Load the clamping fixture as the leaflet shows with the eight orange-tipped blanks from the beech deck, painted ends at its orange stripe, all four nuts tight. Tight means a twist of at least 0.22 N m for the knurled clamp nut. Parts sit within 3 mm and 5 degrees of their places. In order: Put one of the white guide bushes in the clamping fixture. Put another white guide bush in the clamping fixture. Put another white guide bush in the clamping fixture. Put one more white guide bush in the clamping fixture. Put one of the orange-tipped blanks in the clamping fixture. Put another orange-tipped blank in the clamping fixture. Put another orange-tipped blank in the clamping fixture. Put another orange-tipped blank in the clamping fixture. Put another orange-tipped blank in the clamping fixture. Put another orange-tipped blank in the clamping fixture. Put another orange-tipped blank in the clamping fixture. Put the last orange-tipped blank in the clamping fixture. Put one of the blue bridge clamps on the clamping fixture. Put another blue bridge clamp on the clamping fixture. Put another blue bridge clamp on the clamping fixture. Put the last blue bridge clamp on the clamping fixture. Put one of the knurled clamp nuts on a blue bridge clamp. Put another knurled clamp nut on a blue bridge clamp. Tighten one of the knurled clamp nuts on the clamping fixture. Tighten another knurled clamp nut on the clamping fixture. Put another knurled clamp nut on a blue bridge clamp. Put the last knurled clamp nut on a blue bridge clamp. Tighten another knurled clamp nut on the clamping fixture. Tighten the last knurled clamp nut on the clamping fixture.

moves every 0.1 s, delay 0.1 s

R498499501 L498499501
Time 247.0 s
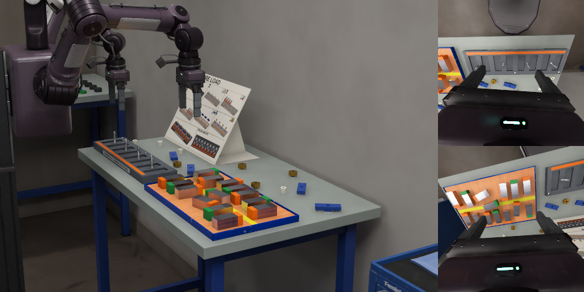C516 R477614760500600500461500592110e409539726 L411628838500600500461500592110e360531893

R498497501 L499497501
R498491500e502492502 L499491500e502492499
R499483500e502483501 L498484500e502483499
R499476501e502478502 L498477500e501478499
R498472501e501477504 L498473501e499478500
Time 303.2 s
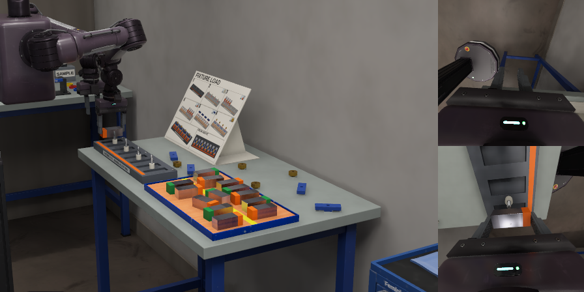C516 R397668894493600505413496452080e426567828 L371659941500600500588500548029e304562956

R499508498
R500505499501500500500
R501501500
R502500500501500499500
R502500499501500498500
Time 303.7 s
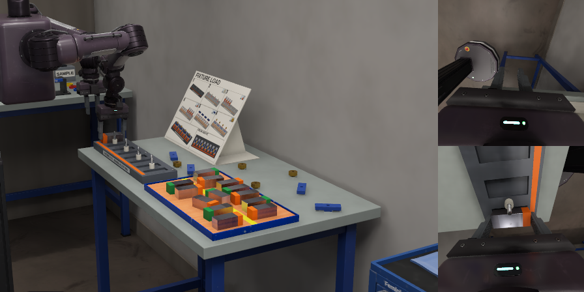C516 R397672894492599507413496452080e427569827 L371659941500600500588500548029e304562956

R502500498502500497500
R501500496
R501500495500500498500
R500501496497500497500
R499501498494500496500
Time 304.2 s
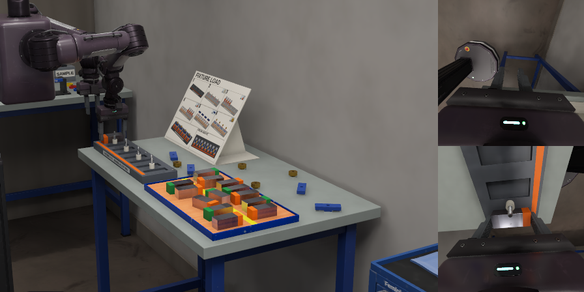C516 R397672894495599509413500452080e426569828 L371659942500600500588500548029e304562956

R499502498493500496500
R498502499495500497500
hold
R499499499
hold
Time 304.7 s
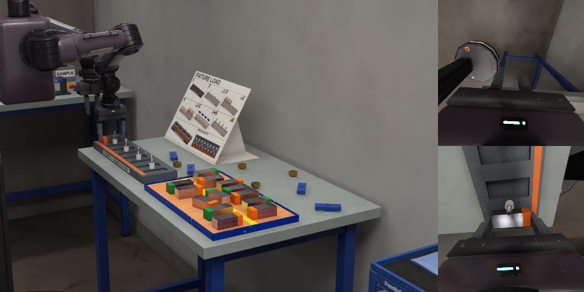C516 R397674894500600500413501452080e422569833 L371659942500600500588500548029e305562956

hold
R499499499500500500512
hold
hold
hold
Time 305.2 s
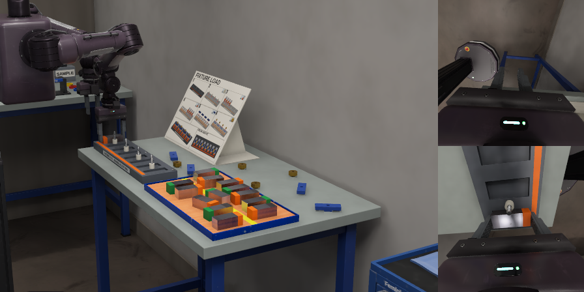C516 R397674894500600500412500452080e422569833 L371659942500600500588500548029e304562956

hold
hold
R500498498
R501489498e499490500
R503478495e502484496
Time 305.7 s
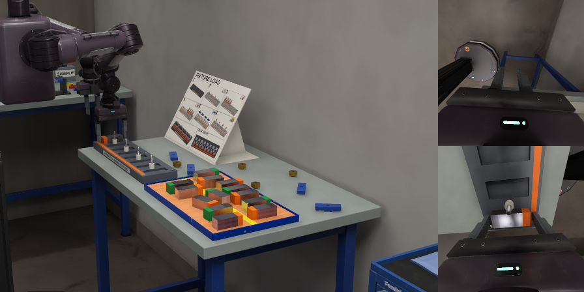C516 R397673894500600500412500452092e422567833 L371659942500600500588500548029e304562956

R509469486
R518467475
R527475463500501500500
R533486455
R536494452499502501500e520490454
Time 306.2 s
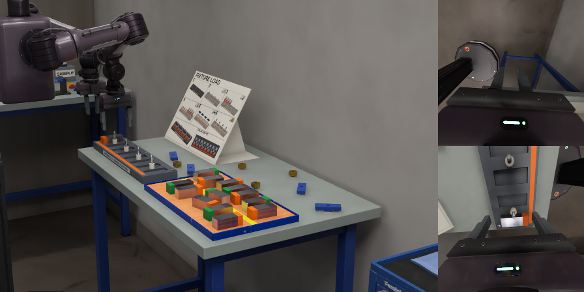C516 R407659882501600501412501452092e432558815 L371659941500600500588500548029e305561956

R537499452e516493454
R536501453500502500500e513495452
R536501452
R537500452500502500500
R537501452500503500500
